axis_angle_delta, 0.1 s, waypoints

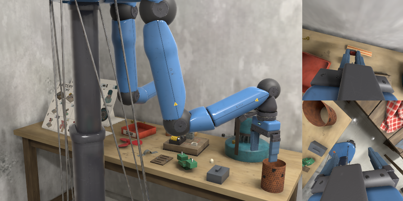R 444 -294 210, 0 0 -100, 0 -100 0, 94. L 447 536 153, 48 43 -77, 68 -74 1, 20. Base. Camera -276 -1233 666, 30 92 -24, 95 -31 0

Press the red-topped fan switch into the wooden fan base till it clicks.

right position: 0.0 0.1 0.0
left position: 3.2 -7.7 2.5; rotation: 0.01 -0.98 -0.18 3.7; gripper: 0.0
base: 0.0 0.0 0.0
